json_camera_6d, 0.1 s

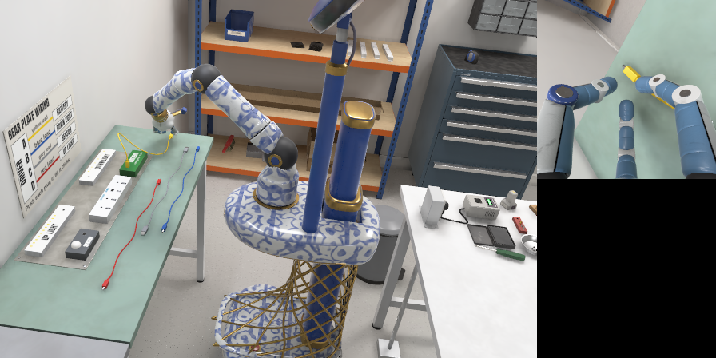R -418 -209 2056, 0 24 97, -12 96 -24, 25, tips 0 -21 146, 18 10 146, -17 10 147. Base. Camera 1895, 9 -83 -55
{"arm": {"position": [-0.418, -0.209, 2.056], "rotation": [0.993, 0.112, -0.031, -0.116, 0.963, -0.243], "gripper": 0.025, "thumb": [0.000, -0.021, 0.146], "index": [0.018, 0.010, 0.146], "middle": [-0.017, 0.010, 0.147]}, "base": [0.000, 0.000, 0.000]}

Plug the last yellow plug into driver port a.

{"arm": {"position": [-0.417, -0.206, 2.079], "rotation": [0.993, 0.112, -0.026, -0.115, 0.963, -0.242], "gripper": 0.024, "thumb": [0.000, -0.021, 0.146], "index": [0.018, 0.010, 0.146], "middle": [-0.017, 0.010, 0.147]}, "base": [0.000, 0.000, 0.000]}
